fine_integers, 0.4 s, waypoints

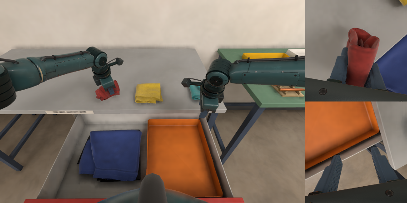R 520 -199 286, 25 -5 -97, 95 -16 25, 48. L 668 202 269, 31 0 -95, -84 -47 -27, 23. Base. Head 0 43. Camera 112 0 709, 73 0 -68, 0 -100 0
51972,-19911,28605,22394,18894,2281,4844,66832,20196,26863,-25320,15246,-4009,2277,0,0,0,-10,7507

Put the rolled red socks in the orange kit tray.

51968,-19915,28604,22394,18894,2280,4844,57357,9862,26604,-28843,9910,-4664,2167,-4,7,0,-10,7503
